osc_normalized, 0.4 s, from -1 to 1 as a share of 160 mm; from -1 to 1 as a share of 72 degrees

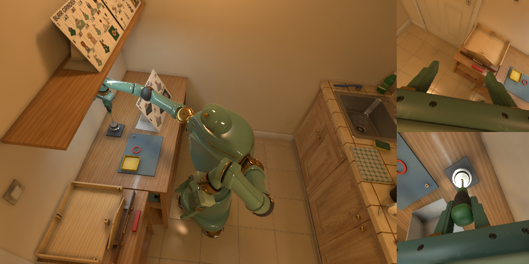R 321 -753 1031, 0 0 -100, 39 -92 0, 29. L 532 204 1417, 57 -34 -75, -51 -86 0, 85. Camera 761 433 2195, -49 -41 -77, -71 70 7

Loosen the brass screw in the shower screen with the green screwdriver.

[-0.013, 0.004, 0.003, 0.001, 0.001, -0.699, 1.00, 0.000, 0.000, 0.000, 0.000, 0.000, 0.000, -0.54]
